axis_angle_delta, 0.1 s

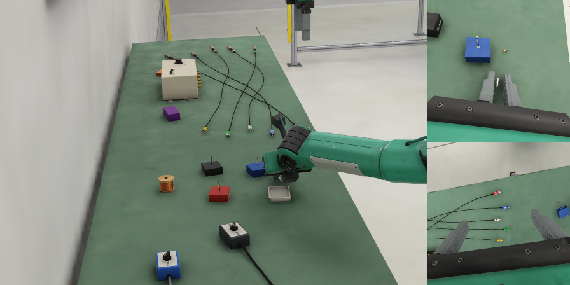R 567 -400 294, 0 0 -100, 0 100 0, 110. L 679 -61 18, 8 -76 -65, -99 -11 0, 15. Camera 894 1534 735, -3 -93 -36, -100 5 -5

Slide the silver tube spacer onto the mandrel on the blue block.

right position: 0.0 0.0 0.0; rotation: -0.70 -0.71 -0.10 0.1
left position: 0.0 0.0 -0.2
